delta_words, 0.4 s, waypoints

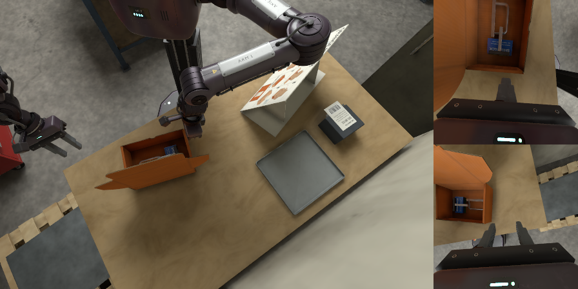R -472 700 220, 29 93 -22, -89 17 -42, 45. L -96 766 302, -17 98 -6, -29 1 96, 0. Base. Camera 1786, 1 95 32, 100 -1 0

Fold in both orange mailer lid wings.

R right 17 up 7 near 47 tipnear 7 ccw 14 tipright 4 L right 52 up 15 away 2 tipnear 2 tipleft 8 open 1 B500500500
